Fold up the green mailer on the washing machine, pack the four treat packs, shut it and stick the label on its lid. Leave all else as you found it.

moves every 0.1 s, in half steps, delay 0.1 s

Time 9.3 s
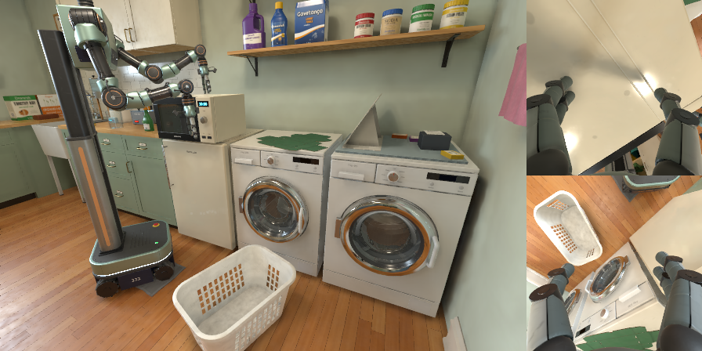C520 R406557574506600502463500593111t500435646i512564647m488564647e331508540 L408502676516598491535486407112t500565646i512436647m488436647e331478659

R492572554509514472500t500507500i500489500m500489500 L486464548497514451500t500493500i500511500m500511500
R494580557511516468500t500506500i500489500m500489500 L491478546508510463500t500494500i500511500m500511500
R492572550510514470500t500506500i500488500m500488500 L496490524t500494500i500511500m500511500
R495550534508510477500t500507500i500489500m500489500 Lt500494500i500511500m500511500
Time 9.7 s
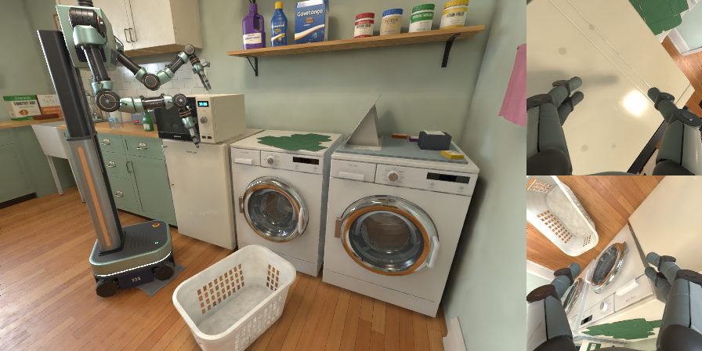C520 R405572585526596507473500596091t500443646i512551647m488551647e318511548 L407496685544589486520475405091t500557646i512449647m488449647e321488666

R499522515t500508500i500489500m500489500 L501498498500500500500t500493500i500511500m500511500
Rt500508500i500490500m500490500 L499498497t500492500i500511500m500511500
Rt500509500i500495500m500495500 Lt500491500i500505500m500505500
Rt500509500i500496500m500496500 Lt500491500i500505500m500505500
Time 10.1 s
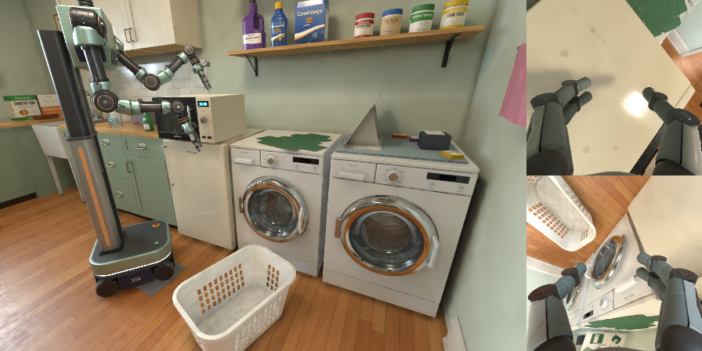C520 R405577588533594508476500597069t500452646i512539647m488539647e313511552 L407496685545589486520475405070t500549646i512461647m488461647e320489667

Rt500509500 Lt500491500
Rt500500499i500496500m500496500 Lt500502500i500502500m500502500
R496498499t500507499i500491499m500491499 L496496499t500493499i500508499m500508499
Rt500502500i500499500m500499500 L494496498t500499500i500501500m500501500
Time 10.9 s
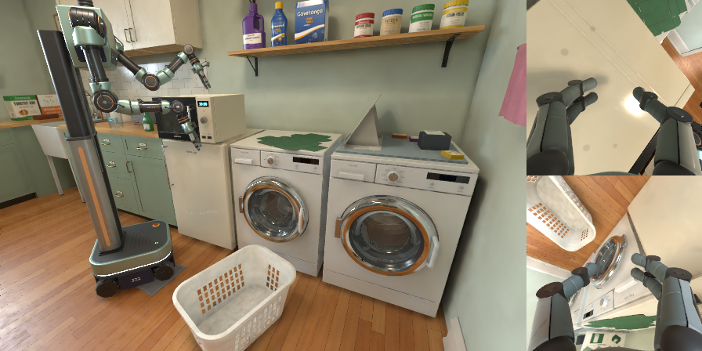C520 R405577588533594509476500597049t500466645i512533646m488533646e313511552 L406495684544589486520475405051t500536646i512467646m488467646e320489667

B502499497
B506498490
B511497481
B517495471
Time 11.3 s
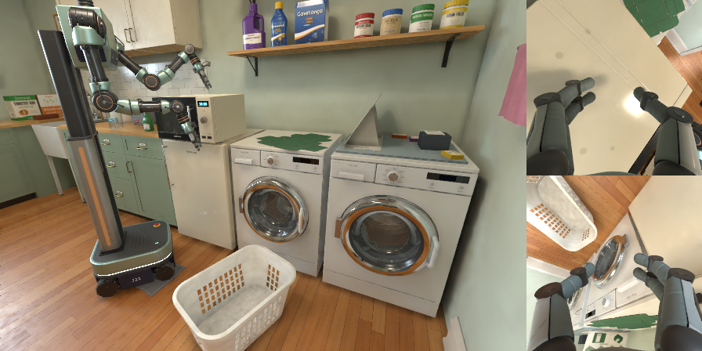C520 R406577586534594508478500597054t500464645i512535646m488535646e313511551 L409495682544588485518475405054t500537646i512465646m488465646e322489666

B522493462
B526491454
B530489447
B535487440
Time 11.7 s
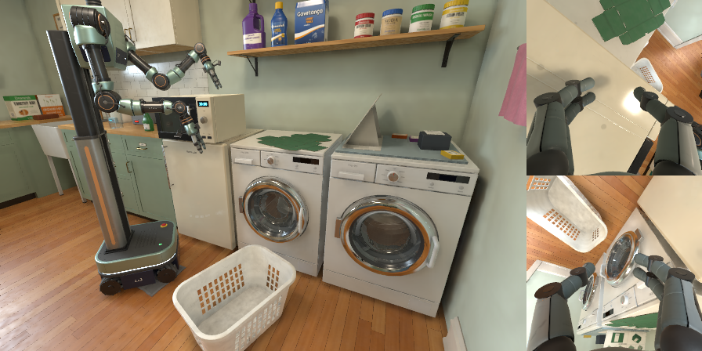C520 R415577571534594503490500599054t500464645i512535646m488535646e318511548 L430495666542588480506475403054t500537646i512465646m488465646e339489662

B537486435
B540485428
B543484424
B544484423
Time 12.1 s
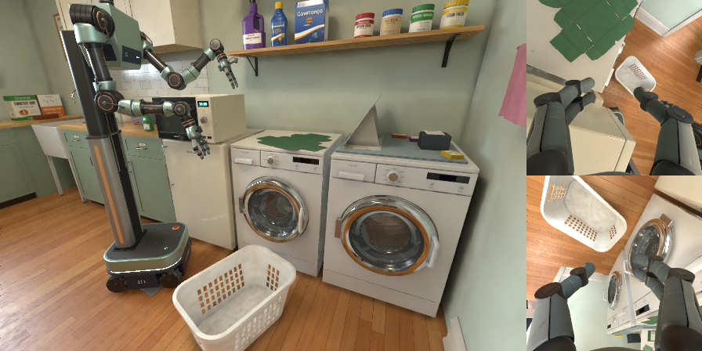C520 R424577542534594497511500599054t500464645i512535646m488535646e325511540 L459495632537588472486475404055t500537646i512465646m488465646e368489647

B545483420
B545482419
B545482420
B544483422
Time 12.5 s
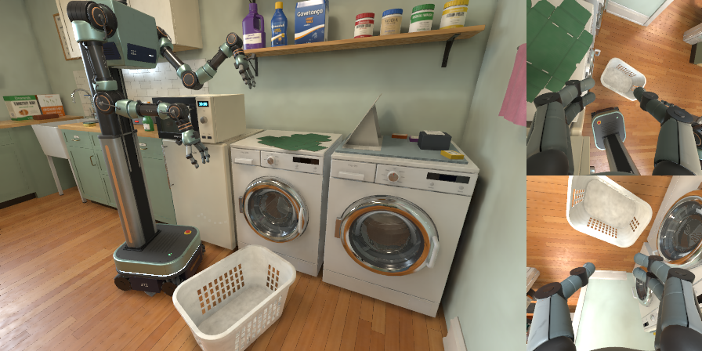C520 R428577507532594488534500594054t500464645i512535646m488535646e331511530 L484495586529589464463475410055t500537646i512465646m488465646e399489623

B543484423
B541485427
B538486433
B535487439
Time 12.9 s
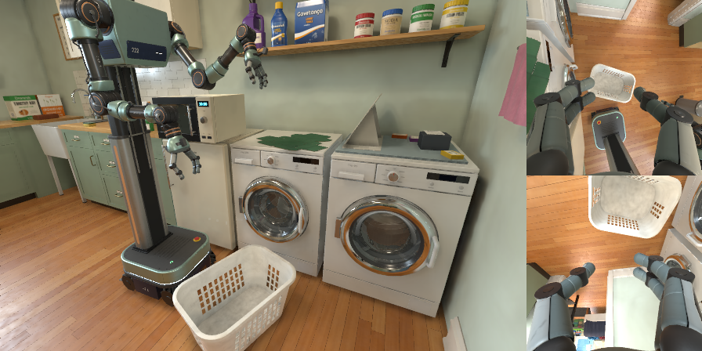C520 R423577474529594482555500584054t500464645i512535646m488535646e334511518 L495495538520589458444475421055t500537646i512465646m488465646e422489593

B531489445
B527490452
B522492460
B518494468
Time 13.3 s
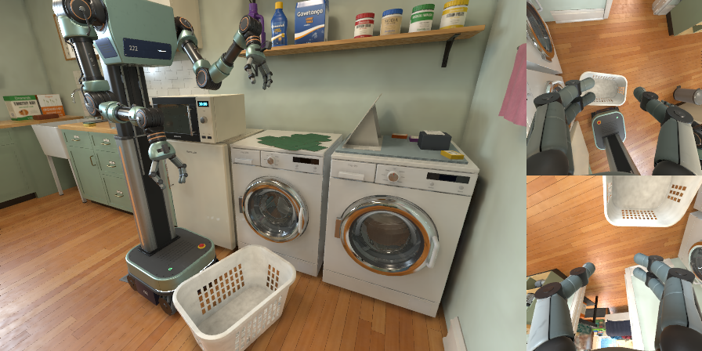C520 R416577451525594477568500574054t500464645i512535646m488535646e334511509 L497495503513589456432476431055t500537646i512465646m488465646e434489568

B513496477
B508498486
hold
hold
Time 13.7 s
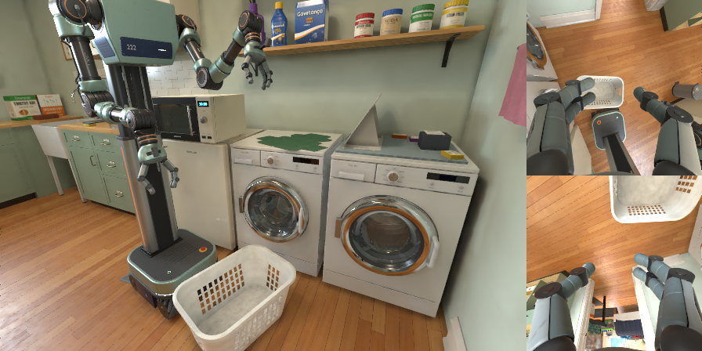C520 R411577443524594476572500569054t500464645i512535646m488535646e334511506 L496495489510589455427476436055t500537646i512465646m488465646e437489556

L499504510 B500500500
R492498506 L504536525503500499500
R487500506500502500500 L511572542506500496500
R490502505 L516590554508500496500
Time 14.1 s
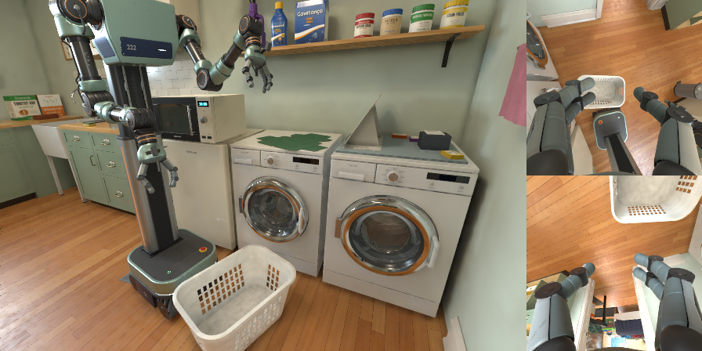C520 R410577444524594475572500569054t500464645i512535646m488535646e334511506 L497501493511589456427477435055t500537646i512465646m488465646e437491558

L516594560508498496500
L515596562508498494500
L515598562506500494500
L515600562506500494500
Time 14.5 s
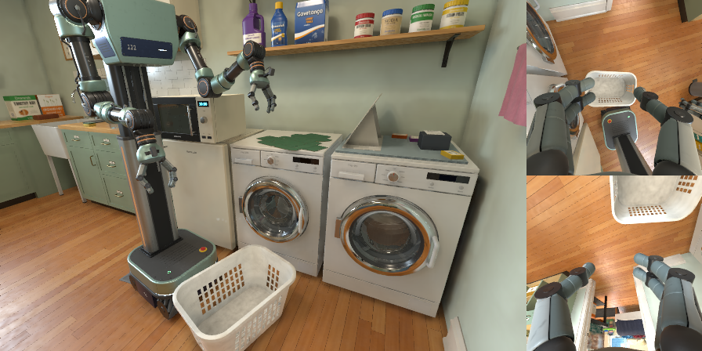C520 R410577445524594475573500569054t500464645i512535646m488535646e333511507 L501522506514591461427483434055t500537646i512465646m488465646e434499571

L515598562508498494500
L516598560508498496500
L515600562508500496500
L515600562508500494500
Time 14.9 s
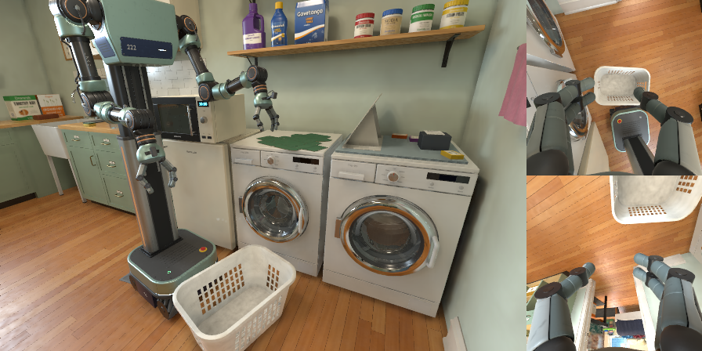C520 R410577445524594475573500569054t500464645i512535646m488535646e333511507 L504544519518593466427489432055t500537646i512465646m488465646e431504584

L516596560508498494500
L515590558506498494500
L512586552506500494500
L511578548506500496500
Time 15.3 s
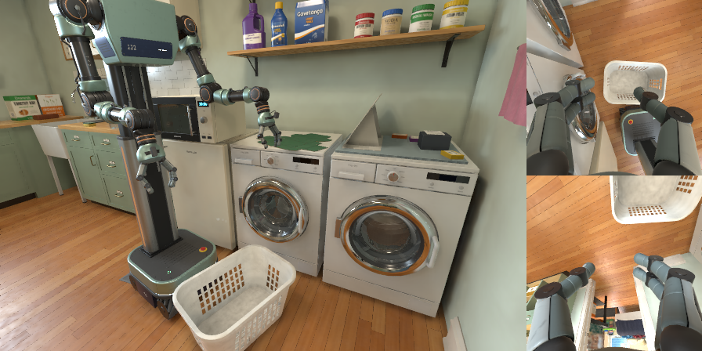C520 R410577445524594475573500569054t500464645i512535646m488535646e333511507 L508565532521593472427496432055t500537646i512465646m488465646e430506593

L509566541506498496500
R498498499 L506538527
L501510511
L497498501
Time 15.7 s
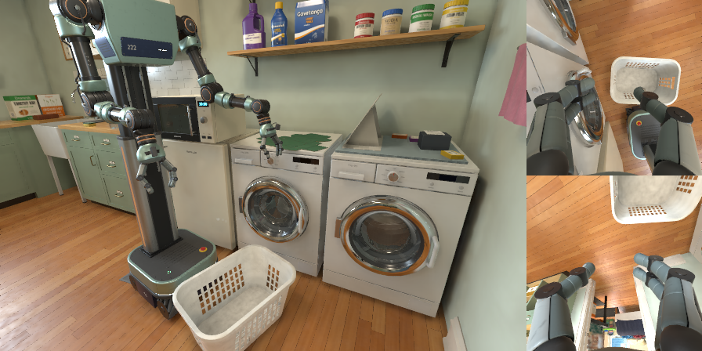C520 R410577445524594475573500569054t500464645i512535646m488535646e333511506 L510577540524594475427500431055t500537646i512465646m488465646e431506596

hold
hold
hold
L499498497
hold
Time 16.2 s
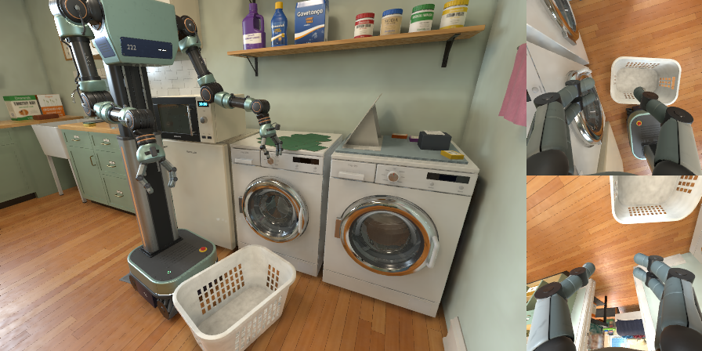C520 R410577445524594475573500569054t500464645i512535646m488535646e333511506 L510577539524594475428500431055t500537646i512465646m488465646e430506596

hold
hold
R497500501 L498498499
R497506501e502508501 L498504499e503508499
R497516501e502518501 L497514501e503518499
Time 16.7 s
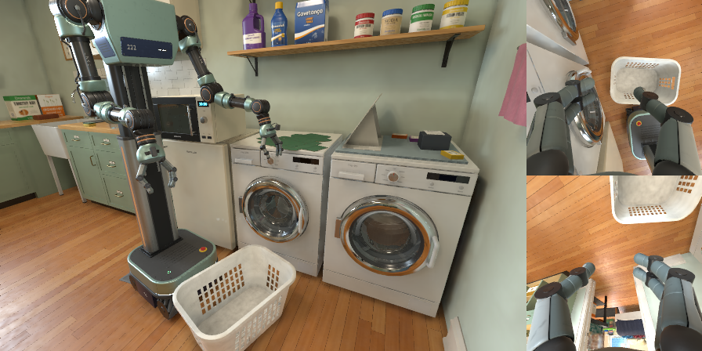C520 R410577445524594475573500569054t500464645i512535646m488535646e333511506 L510578539524594475428500431055t500537646i512465646m488465646e431506596

R499524502e502528501 L497524501e503528499
R500532500e502536501 L499532502e503534499
R498540499e503542499 L500540500e503540497
R498546499e503542499 L500546500e503540497
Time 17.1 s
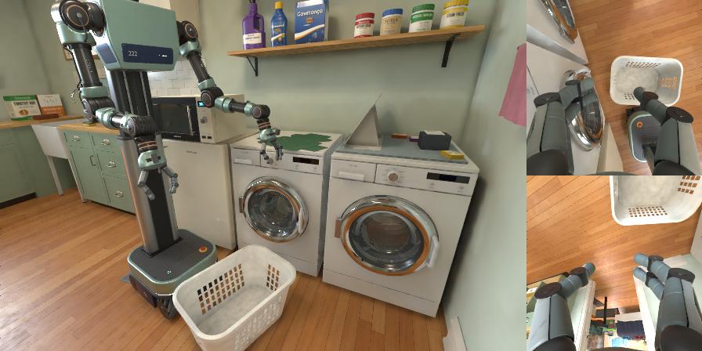C520 R410584445524594475573500569054t500464645i512535646m488535646e333516507 L510584539524594475428500431055t500537646i512465646m488465646e431511596

R497552501e503542499 L497550501e504540495
R500544500e503540499 L497544501e501538496
R497538501e502540501 L497540501e501540498
R497538501e502542501 L497538501e503540499
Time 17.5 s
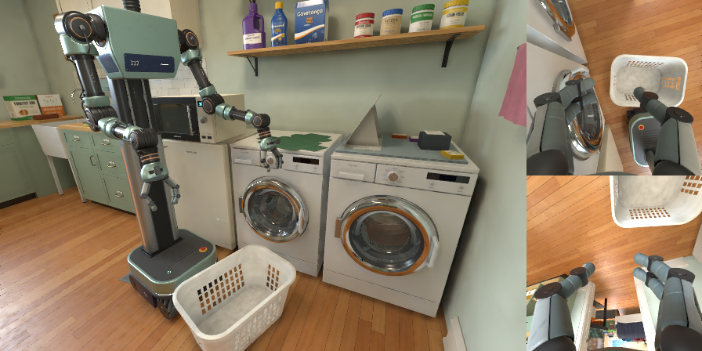C520 R410595445524594475573500569054t500464645i512535646m488535646e333525506 L510595539524594475427500431055t500537646i512465646m488465646e431520595

R497536501e502540501 L497534501e503540499
R500536500e503540499 L498536499e503538499
R500538500e502540501 L497538501e503540499
R497540501e502542501 L497540501e503540499
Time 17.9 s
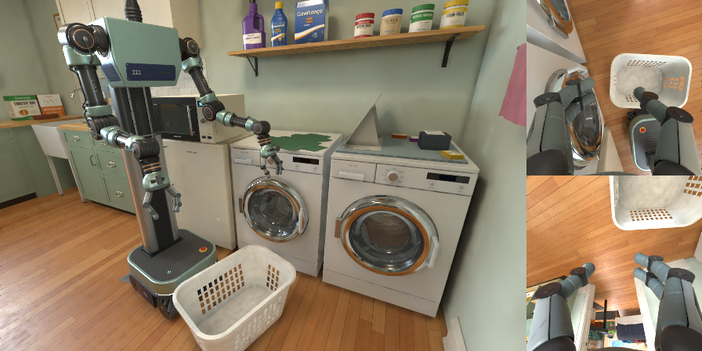C520 R410604445524594475573500569054t500464645i512535646m488535646e333534506 L510604539524594475427500431055t500537646i512465646m488465646e431529595

R497536501e502540501 L500536500e503538499
R497538501e502540501 L500536500e503540499
R498540499e503540499 L498538499e503540499
R498538499e503540499 L497538501e503540499
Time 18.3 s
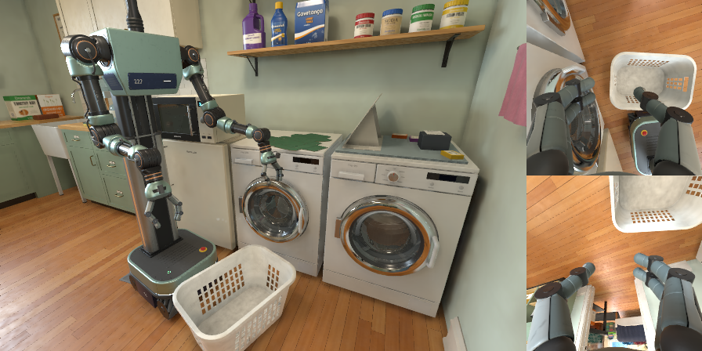C520 R410612445524594475573500569054t500464645i512535646m488535646e333543506 L510612539524594475427500431055t500537646i512465646m488465646e431538595

R500536500e502540501 L497536501e502540501
R499536502e502540501 L499536502e503538499
R497540501e502540501 L497540501e503540499
R497538501e502542501 L498538499e503540499
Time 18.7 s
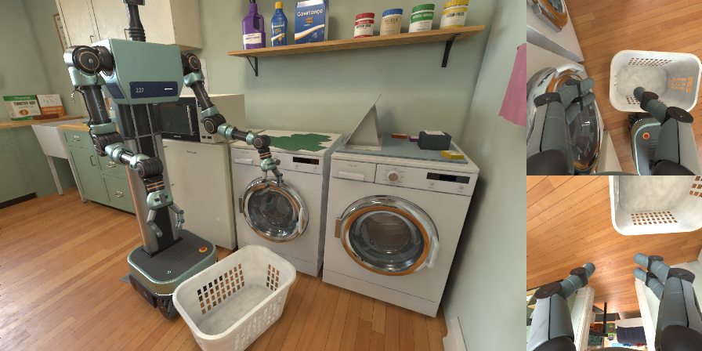C520 R410621445524594475573500569054t500464645i512535646m488535646e333552506 L510621539524594475428500431055t500537646i512465646m488465646e431547595

R498538499e502540501 L498538499e503540499
R498540499e503540499 L499538502e503540499
R500540500e503540499 L499538502e503540499
R499538502e502542501 L497538501e503540499
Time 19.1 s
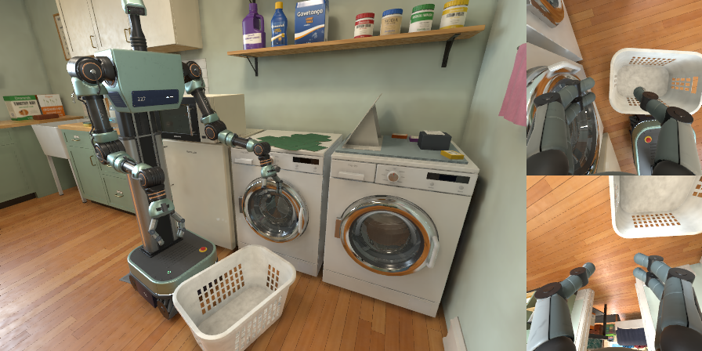C520 R410630445524594475573500569054t500464645i512535646m488535646e333561506 L510630539524594475428500431055t500537646i512465646m488465646e431556595

R499538502e502540501 L498538499e501540498
R497538501e502540501 L498538499e503540499
R498536499e502540501 L500536500e503540499
R498532499e500540500 L499530502e502540501
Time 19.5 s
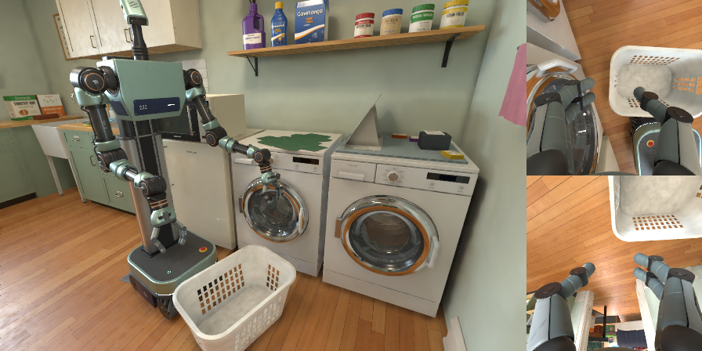C520 R410639445524594475573500569054t500464645i512535646m488535646e333570506 L510639539524594475427500431055t500537646i512465646m488465646e431565595

R498524499e499538502 L499522502e501538503
R498514499e502524501 L497514501e500524500
Re502508501 Le501508498
hold
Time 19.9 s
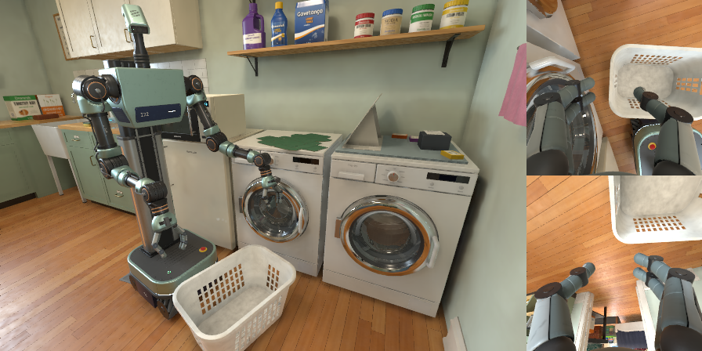C520 R410643445524594475573500569054t500464645i512535646m488535646e333577506 L510644539524594475428500431055t500537646i512465646m488465646e431572596

R499500502
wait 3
R498502499 L498502499
R498510499e502512501 L498510499e503512497
R500520500e502524501 L500520500e503524499
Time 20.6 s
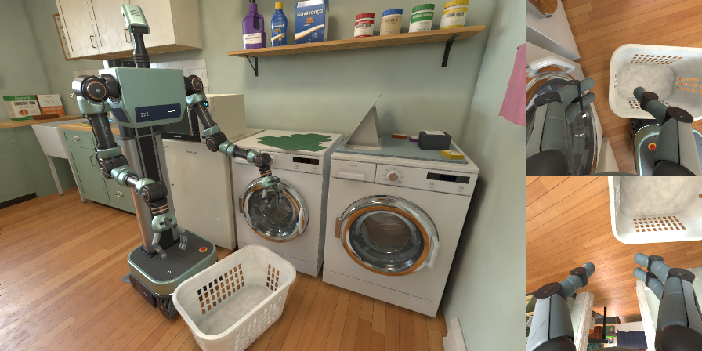C520 R410644445524594475573500569054t500464645i512535646m488535646e333577506 L510644539524594475428500431055t500537646i512465646m488465646e431572596

R499530502e502534501 L500528500e503532499
R500534500e502538501 L500534500e503536499
R497542501e502540501 L499542502e503540499
R498550499e503542499 L497550501e503540497
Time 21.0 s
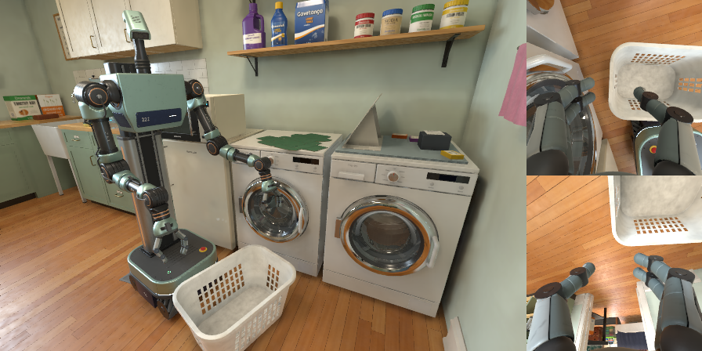C520 R410650445524594475573500569054t500464645i512535646m488535646e333584506 L510651539524594475428500431055t500537646i512465646m488465646e431579595

R498550499e503542499 L497548501e503540497
R500540500e502540501 L498540499e501540498
R497538501e502540501 L500538500e503540499
R497540501e502542501 L499538502e503540499
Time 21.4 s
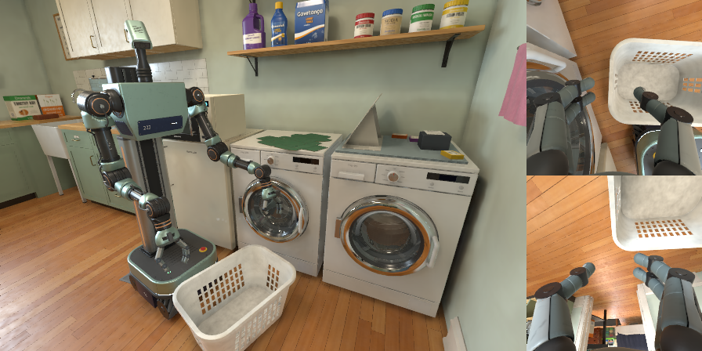C520 R410661445524594475573500569054t500464645i512535646m488535646e333593506 L510661539524594475427500431055t500537646i512465646m488465646e431588595

R500540500e502542501 L499540502e503540499
R500538500e502542501 L497538501e500540500
R499538502e502540501 L498538499e501540498
R497538501e502540501 L498538499e501540498
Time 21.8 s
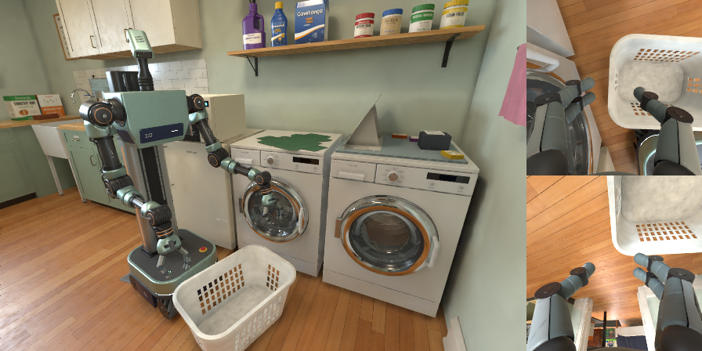C520 R410670445524594475573500569054t500464645i512535646m488535646e333602506 L510670539524594475427500431055t500537646i512465646m488465646e431597595

R498538499e500542500 L500536500e503540499
R498540499e502542501 L500538500e503540499
R500540500e502542501 L499538502e502542501
R500540500e502542501 L497540501e500542500
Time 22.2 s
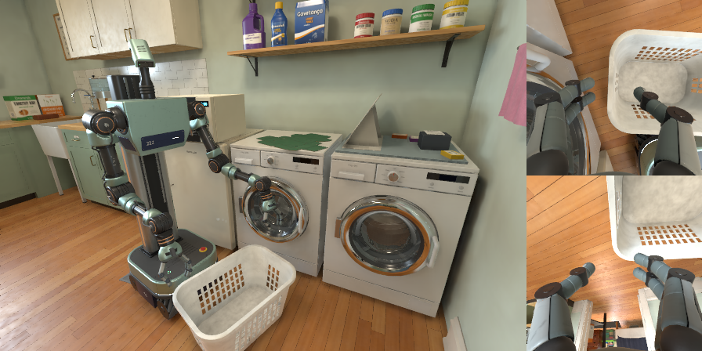C520 R410679445524594475573500569054t500464645i512535646m488535646e333611506 L510679539524594475428500431055t500537646i512465646m488465646e431606595

R500540500e502540501 L497540501e501540498
R497538501e502540501 L498538499e501540498
R497536501e502540501 L500536500e503540499
R497540501e502542501 L500538500e503540499
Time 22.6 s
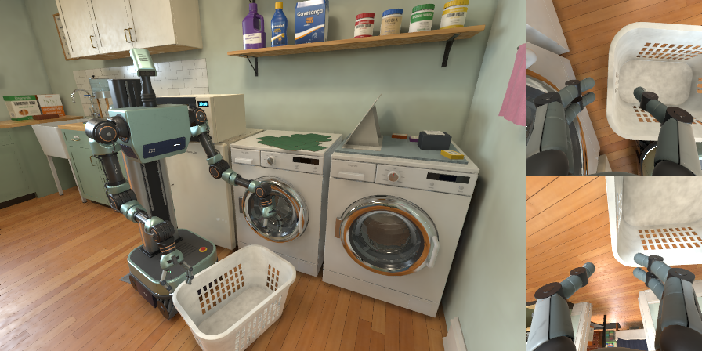C520 R410688445524594475573500569054t500464645i512535646m488535646e333620506 L510688539524594475427500431055t500537646i512465646m488465646e431615595

R500538500e502542501 L499538502e503540499
R500540500e502540501 L500540500e501540498
R500538500e502540501 L498540499e501540498
R500536500e502540501 L498536499e500540500
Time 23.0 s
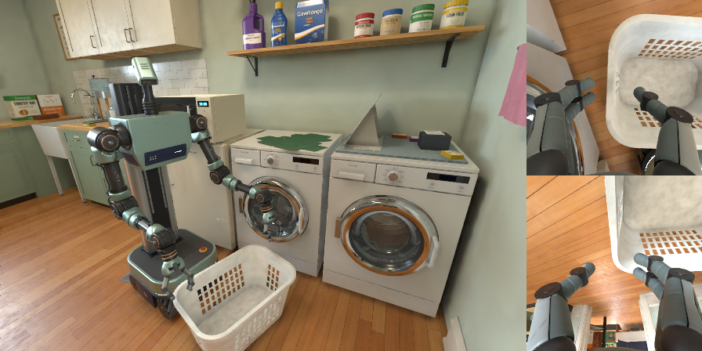C520 R410697445524594475573500569054t500464645i512535646m488535646e333629506 L510697539524594475428500431055t500537646i512465646m488465646e431624595

R500538500e502540501 L497536501e500540500
R500538500e502540501 L499538502e503538499
R498536499e500540500 L499536502e502540501
R498528499e499542502 L500528500e501540503
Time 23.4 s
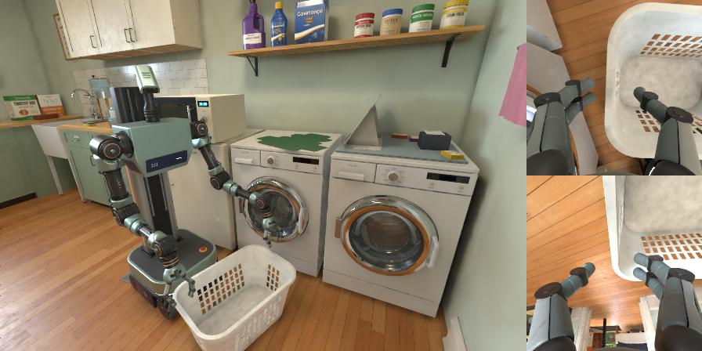C520 R410705445524594475573500569054t500464645i512535646m488535646e333637506 L510706539524594475428500431055t500537646i512465646m488465646e431632595

R497518501e499532502 L500518500e499532502
R499508502e501516503 L500508500e502516501
R500502500
hold
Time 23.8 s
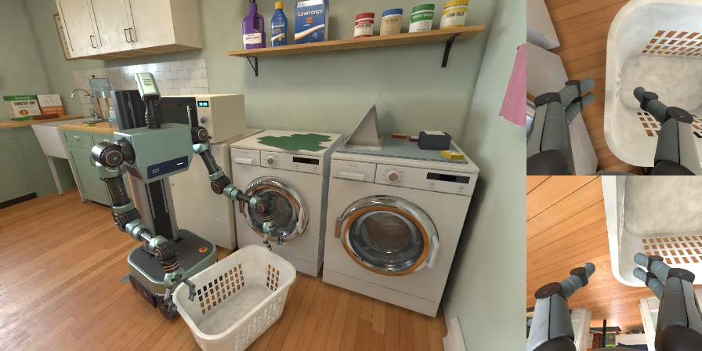C520 R410710445524594475573500569054t500464645i512535646m488535646e333644507 L510710539524594475428500431055t500537646i512465646m488465646e431639596

hold
hold
R497534503 L496532507
R496570507 L492566512
R496586505498498499500 L492584510
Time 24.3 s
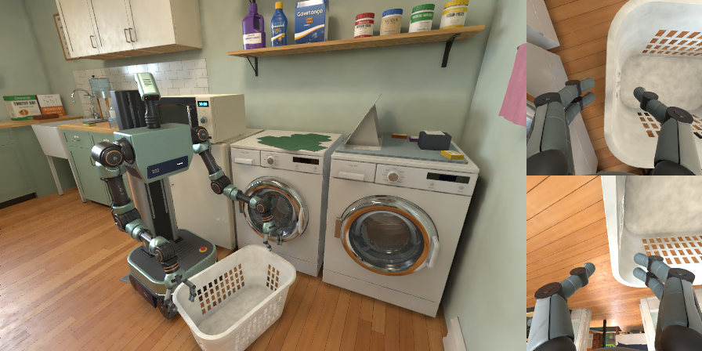C520 R409713445524594475573500569054t500464645i512535646m488535646e333644506 L510713540524594475427500431055t500537646i512465646m488465646e431639595

R499586502 L497584503
R498574499500500500500 L497574501
R498556499 L498556499500500500500
R499530502 L497528501
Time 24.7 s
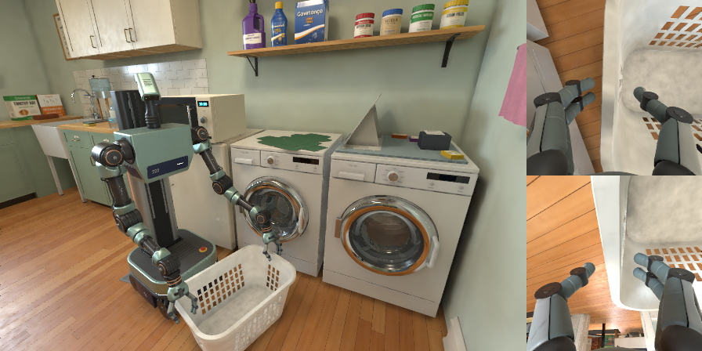C520 R409731445524594475572500569054t500464645i512535646m488535646e337644503 L509731541524594475427500431055t500537646i512465646m488465646e435637589

L499506502
hold
Rt500504500i500496500m500496500 Lt500496500i500504500m500504500
Rt500505500i500495500m500495500 Lt500495500i500505500m500505500
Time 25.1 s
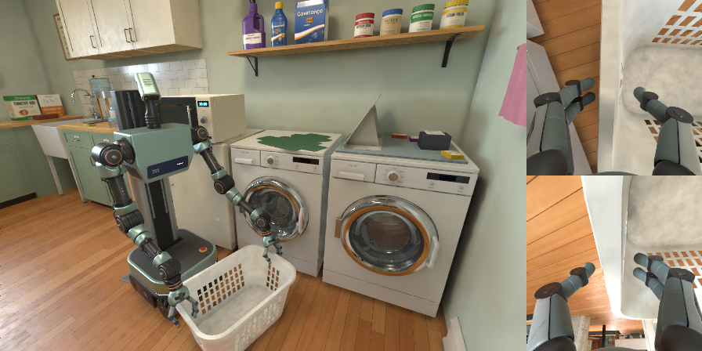C520 R409735446524594475573500569054t500464645i512535646m488535646e338644502 L509735541524594475427500431055t500537646i512465646m488465646e437635587

Lt500495500
Rt500505500i500495500m500495500 Lt500495500i500505500m500505500
Rt500504500i500495500m500495500 Lt500495500i500505500m500505500
Rt500504500i500495500m500495500 Lt500494500i500505500m500505500
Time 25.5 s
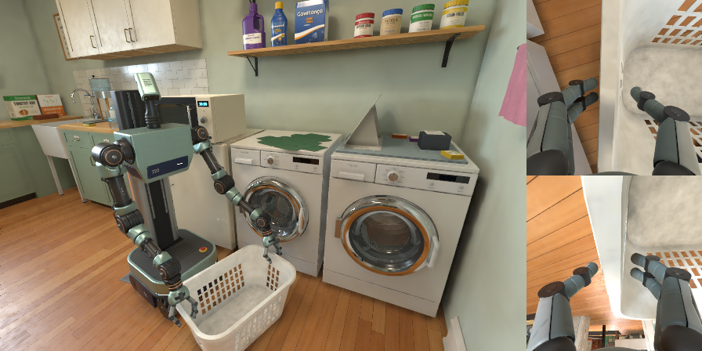C520 R409735446524594475572500569045t500469645i512531646m488531646e338644502 L509735541524594475427500431045t500531646i512470647m488470647e438635587

Rt500504500i500495500m500495500 Lt500494500i500505500m500505500
Rt500504500i500495500m500495500 Lt500494500i500505500m500505500
Rt500504500i500495500m500495500 Lt500494500i500505500m500505500
Rt500504500i500495500m500495500 Lt500494500i500505500m500505500
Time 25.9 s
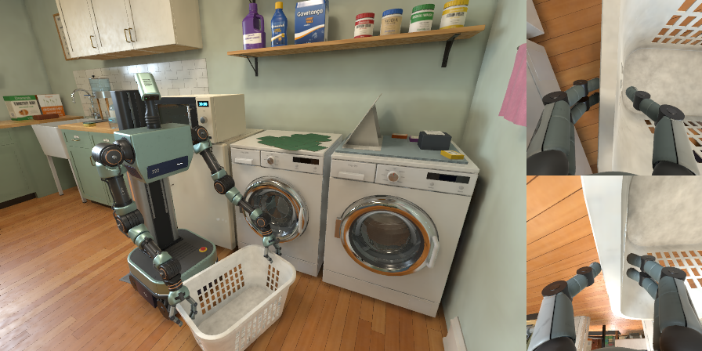C520 R409735446524594475572500569034t500474645i512525646m488525646e338644502 L509735541524594475427500431032t500524646i512476646m488476646e437635587

Rt500504500i500495500m500495500 Lt500494500i500505500m500505500
Rt500504500i500495500m500495500 Lt500495500i500505500m500505500
Rt500504500i500495500m500495500 Lt500495500i500505500m500505500
Rt500504500i500495500m500501500 Lt500495500i500505500m500505500
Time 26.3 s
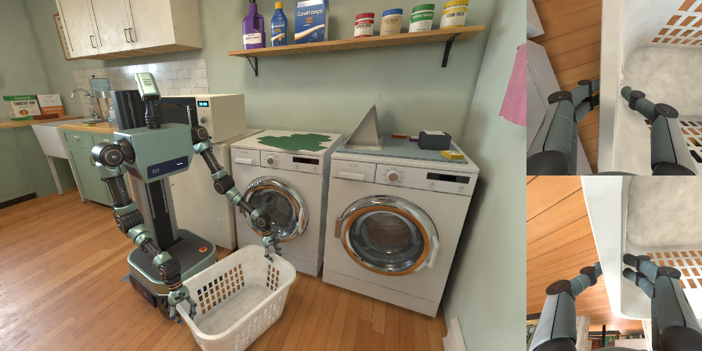C520 R409735446524594475572500569023t500478645i512519646m488519647e338644502 L509735541523594475427500431019t500518646i512481647m488481646e437635587

R498498499t500504500i500495500m500501500 Lt500495500i500500499m500505500
Rt500504500i500499500 L498498499t500499500i500499500m500505500
Rt500504501i500501500 Lm500505500
Rt500504501 Lm500505500
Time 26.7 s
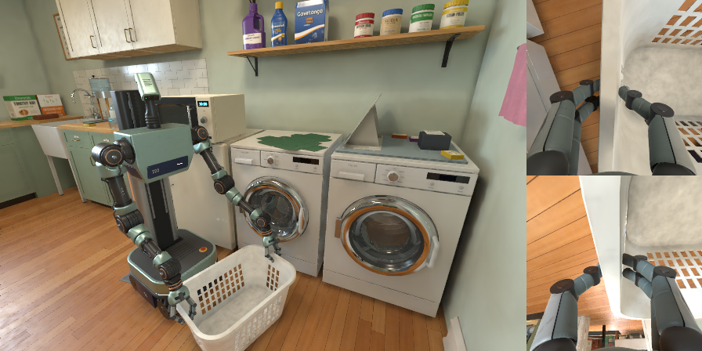C520 R409735446524594475572500569017t500483645i512516647m488520647e338644502 L509735541523594475427500431013t500514646i512482647m488487647e437635587

Rt500505500 Lm500505500
Rt500506500 Lm500505500
Rt500502499i500498499m500499499 Lt500498500i500501500m500503500
Rt500508496i500491497m500493498 Lt500490496i500508498m500506497
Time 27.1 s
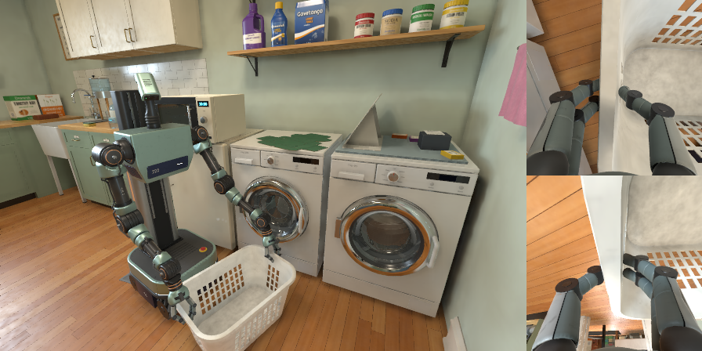C520 R409735446524594475572500569013t500488646i512518647m488520647e338644502 L509735541523594475427500431011t500515646i512481647m488492647e437635587

Rt500515492i500486494m500486495 Lt500481491i500514495m500512494
Rt500520489i500483493m500483494 Lt500476487i500518492m500516491
Li500516493
Ri500485494m500484494 Li500516494
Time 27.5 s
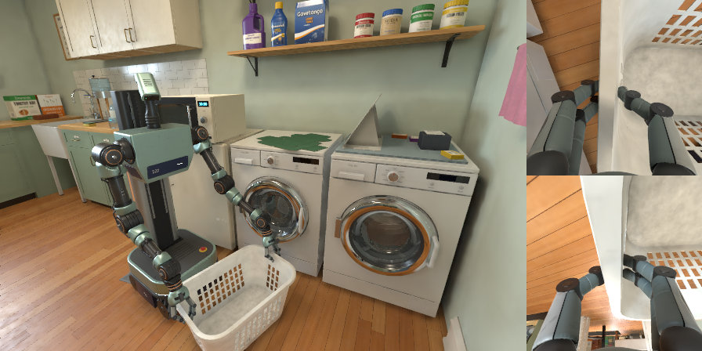C520 R409736446524594475572500569008t500491644i512514646m488518646e338644502 L509735541523594475427499431004t500511645i512485646m488495645e437635587

Rm500483494 Lm500513494
Ri500485494
Rt500518491m500482494 Lm500513495
hold
hold
R501496498 L502494501
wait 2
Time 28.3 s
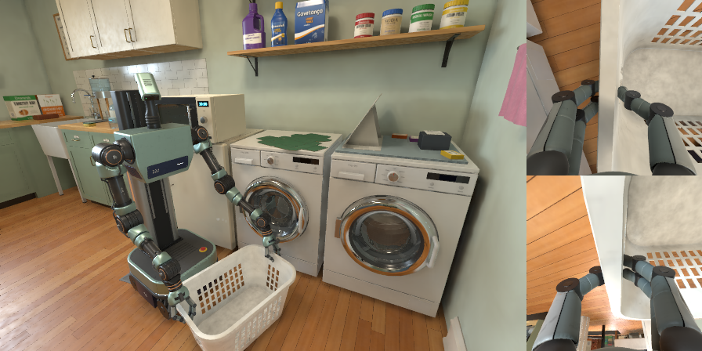C520 R409735446524594476572499569007t500491644i512513646m488518646e338644501 L509735541523594474427499431004t500511645i512485646m488495645e438635587

hold
R498476499 L502478501
R499458497 L500460500
R496454492 L496454494
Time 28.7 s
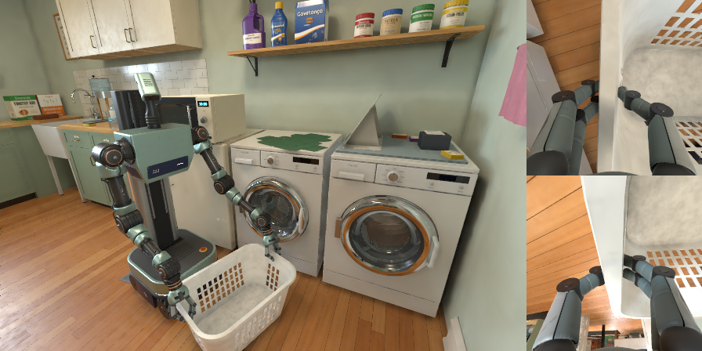C520 R409733445524594475572499569006t500492643i512513646m488518646e337644502 L509733541523594474427499431004t500511645i512485646m488495645e437636588

R492454487m500481492 L494456487
R487458481 L492458480
R488464479 L487462481
R492478487 L493474489
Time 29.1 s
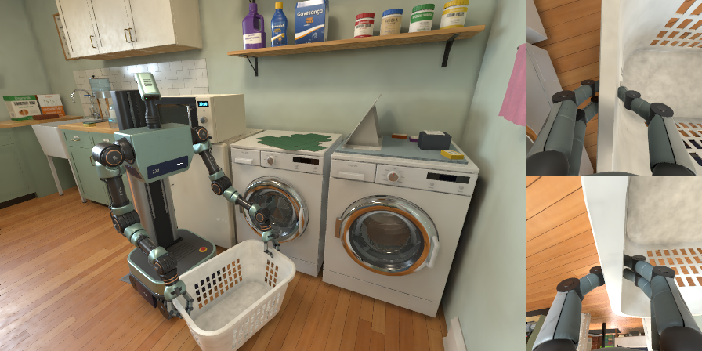C520 R407724442524594476572499569006t500492643i512513646m488518646e333644502 L507724537523594474427499431004t500511645i512485646m488495645e432638591

L497488497
hold
hold
hold
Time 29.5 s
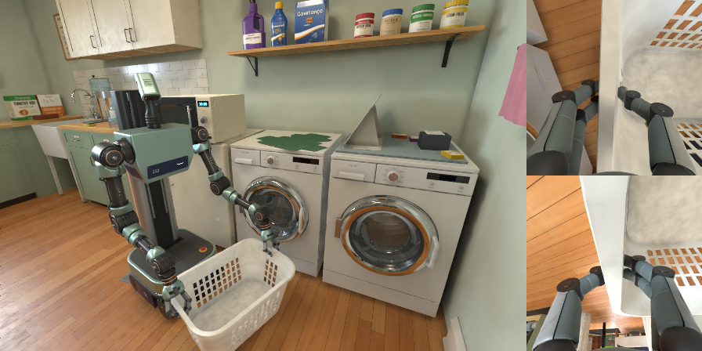C520 R407723441524594476572499569006t500492643i512513646m488518646e332644501 L507722536523594475427499431004t500511645i512485646m488495645e431639591

B501501496
B502501490
B504502482
Rt500516492m500480492 B506503474
